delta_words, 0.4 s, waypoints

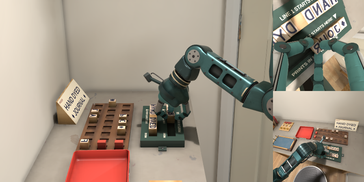R 94 549 1167, -3 85 52, 90 -21 39, 19, tips 0 -20 153, 10 6 149, -19 11 153. Camera 601, -1 37 93, 100 3 0

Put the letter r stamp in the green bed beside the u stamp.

R left 2 down 5 away 4 tipright 3 open 4t500497500i502501500m497501500
